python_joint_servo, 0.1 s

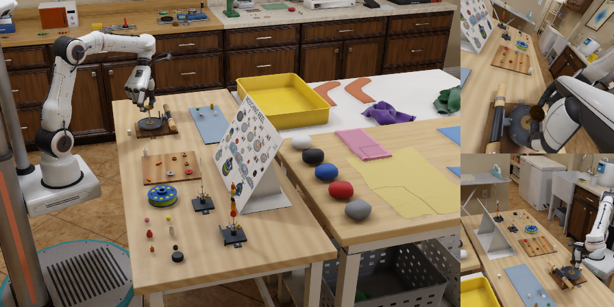R joints -23 17 89 -68 136 111, 498 86 102, 6 -7 -100, -74 -68 0, 22, tips 23 36 155, 24 96 156, 9 64 89, -15 61 80, -31 59 73. Torso joints 383. Base. Camera -259 -1877 999, 45 75 -48, 85 -52 -2
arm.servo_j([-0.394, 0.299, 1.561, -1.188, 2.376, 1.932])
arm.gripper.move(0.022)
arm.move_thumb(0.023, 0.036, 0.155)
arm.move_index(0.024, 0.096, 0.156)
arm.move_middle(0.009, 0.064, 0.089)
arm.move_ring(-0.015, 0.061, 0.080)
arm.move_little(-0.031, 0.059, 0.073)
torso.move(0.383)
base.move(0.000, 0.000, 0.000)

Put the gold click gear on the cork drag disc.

arm.servo_j([-0.394, 0.309, 1.588, -1.139, 2.311, 1.988])
arm.gripper.move(0.007)
arm.move_thumb(0.024, 0.040, 0.154)
arm.move_index(0.024, 0.092, 0.154)
arm.move_ring(-0.015, 0.061, 0.079)
